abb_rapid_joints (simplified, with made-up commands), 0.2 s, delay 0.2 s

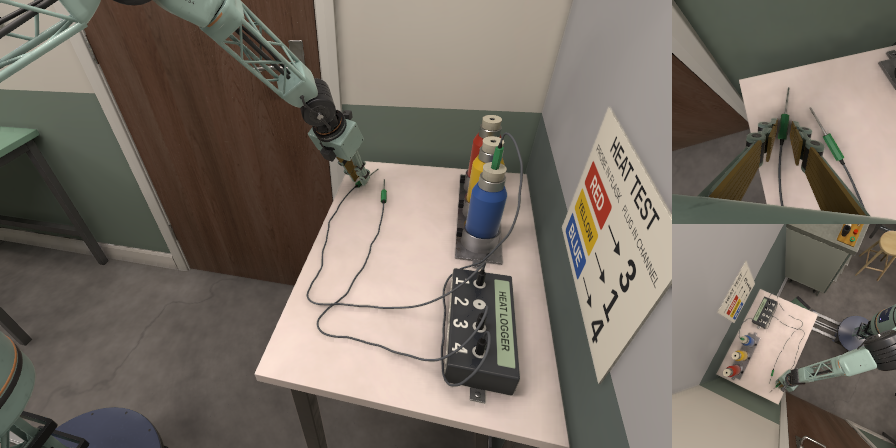R joints -50 66 75 29 14 138, 696 868 41, 19 42 -89, 91 -42 0, 27. Torso joints 257. Camera 945 -158 731, -24 73 -64, 96 26 -7
MoveAbsJ [-50.4,65.6,75.3,29.4,14.0,138.3], v10, fine, tool0;
g_MoveTo 26.7;
Set_torso [257.0];

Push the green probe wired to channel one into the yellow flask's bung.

MoveAbsJ [-50.6,66.7,74.5,30.3,13.2,137.4], v30, fine, tool0;
